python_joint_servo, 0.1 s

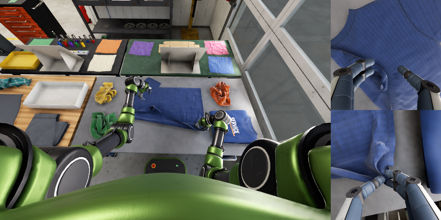R joints 23 -9 101 39 -99 84, 394 -277 856, -1 0 -100, -21 -98 1, 0, tips 0 -9 144, 12 5 146, -12 4 146. L joints -1 24 70 30 -67 129, 662 162 913, 0 0 -100, 69 -73 0, 51, tips 0 34 145, 12 -33 147, -12 -33 147. Torso joints 736. Base. Head 0 62. Camera 98 0 1723, 47 0 -88, 0 -100 0
right.servo_j([0.393, -0.150, 1.770, 0.688, -1.731, 1.473])
right.gripper.move(0.000)
right.move_thumb(0.000, -0.009, 0.144)
right.move_index(0.012, 0.005, 0.146)
right.move_middle(-0.012, 0.004, 0.146)
left.servo_j([-0.012, 0.417, 1.225, 0.528, -1.162, 2.248])
left.gripper.move(0.051)
left.move_thumb(0.000, 0.034, 0.145)
left.move_index(0.012, -0.033, 0.147)
left.move_middle(-0.012, -0.033, 0.147)
torso.move(0.736)
base.move(0.000, 0.000, 0.000)
head.move(0.000, 1.083)

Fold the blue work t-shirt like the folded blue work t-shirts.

right.servo_j([0.429, -0.217, 1.767, 0.682, -1.699, 1.377])
right.move_thumb(0.000, 0.013, 0.131)
right.move_index(0.012, -0.012, 0.137)
right.move_middle(-0.012, -0.014, 0.137)
left.gripper.move(0.050)
left.move_thumb(0.000, 0.035, 0.145)
left.move_index(0.012, -0.034, 0.147)
left.move_middle(-0.012, -0.034, 0.147)
head.move(0.002, 1.083)
